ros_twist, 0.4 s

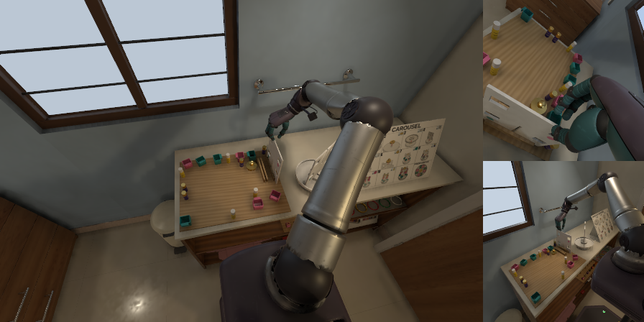R 599 -138 227, 0 0 -100, 2 100 0, 14, tips 15 32 124, 24 62 125, 6 62 126, -10 40 66, -21 39 59. Base. Head -11 52. Camera 17 137 852, 60 -12 -79, -20 -98 0

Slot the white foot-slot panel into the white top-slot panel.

twist: {linear: {x: -0.002, y: 0.003, z: -0.027}, angular: {x: 0.00, y: 0.00, z: 0.02}}
gripper: {position: 0.014}
thumb: {thumb_x: 0.000, thumb_y: 0.000, thumb_z: 0.000}
index: {index_x: 0.000, index_y: 0.000, index_z: 0.000}
middle: {middle_x: 0.000, middle_y: 0.000, middle_z: 0.000}
ring: {ring_x: 0.000, ring_y: 0.000, ring_z: 0.000}
little: {little_x: 0.000, little_y: 0.000, little_z: 0.000}
cmd_vel: {linear: {x: 0.000, y: 0.000}, angular: {z: 0.000}}
head: {pan: 0.00, tilt: 0.00}
